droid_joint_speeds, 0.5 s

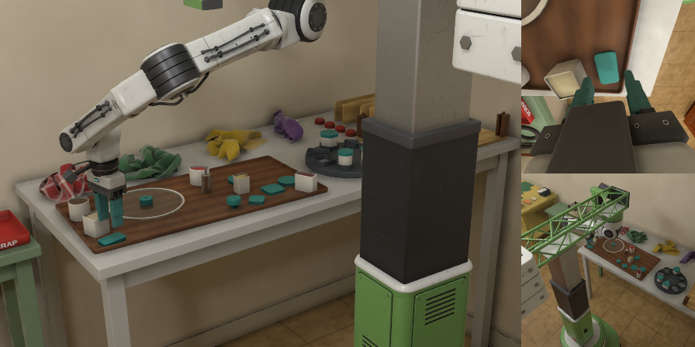R joints -108 83 123 84 -86 -57 96, 512 429 69, 0 0 -100, -97 -25 0, 49. Torso joints 577. Base. Camera -1069 922 810, 80 -47 -37, -51 -86 -3

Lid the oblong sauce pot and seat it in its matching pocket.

[-0.01, -0.04, -0.03, -0.02, 0.03, -0.03, -0.72, 0.22, 0.001, 0.000, 0.000, 0.000]
